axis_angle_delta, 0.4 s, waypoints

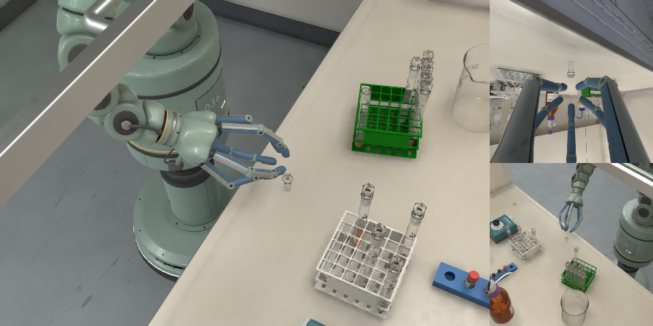R 423 -219 89, 73 44 -53, 6 72 69, 35, tips 0 -24 191, 23 -7 192, 14 19 191, -14 19 192, -23 -7 191. Camera 728 -779 894, -35 52 -78, 88 48 -7

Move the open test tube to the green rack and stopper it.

position: 1.1 0.7 -5.5; rotation: -1.00 -0.08 0.00 0.8; gripper: 3.5; index: 0.0 0.0 0.0; middle: 0.1 0.0 0.0; ring: 0.0 0.0 0.0; little: 0.0 0.0 0.0
